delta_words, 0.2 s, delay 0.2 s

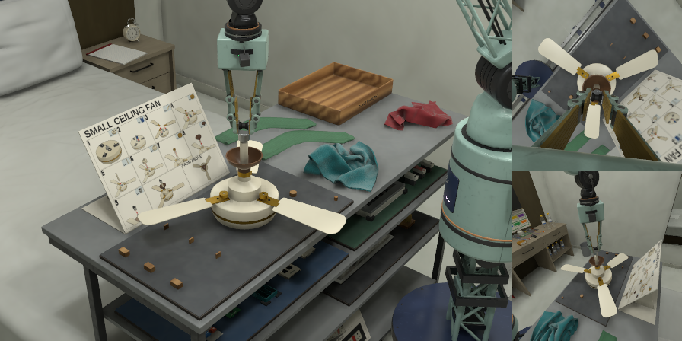R -30 788 1565, 0 100 0, -100 0 8, 29. Base. Camera 1885, 0 51 86, 100 0 0

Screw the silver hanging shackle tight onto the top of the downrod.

R right 0 cw 37 close 13 B500500500
